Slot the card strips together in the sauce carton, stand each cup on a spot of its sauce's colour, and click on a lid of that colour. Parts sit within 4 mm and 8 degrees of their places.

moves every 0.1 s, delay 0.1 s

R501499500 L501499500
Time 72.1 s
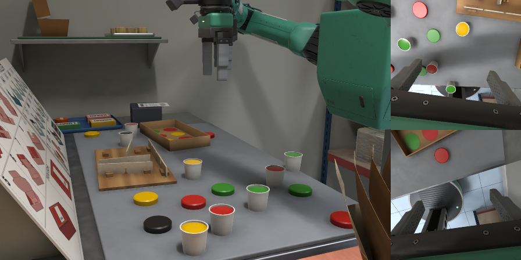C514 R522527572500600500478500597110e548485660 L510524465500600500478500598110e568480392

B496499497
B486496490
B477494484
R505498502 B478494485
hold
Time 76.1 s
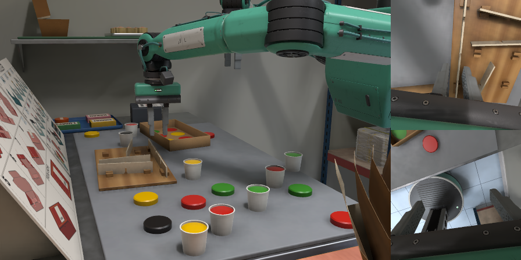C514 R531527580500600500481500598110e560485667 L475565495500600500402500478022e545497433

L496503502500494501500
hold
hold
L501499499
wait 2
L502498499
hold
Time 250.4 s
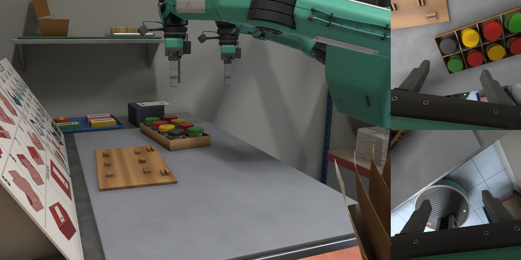C514 R528542593500600500506500600085e571492675 L486537535500600500504500600085e542486460

hold
hold
hold
hold
hold
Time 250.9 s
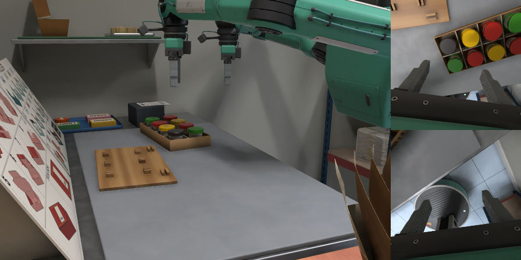C514 R528542593500600500506500600085e571492675 L486537535500600500504500600085e542486460

done
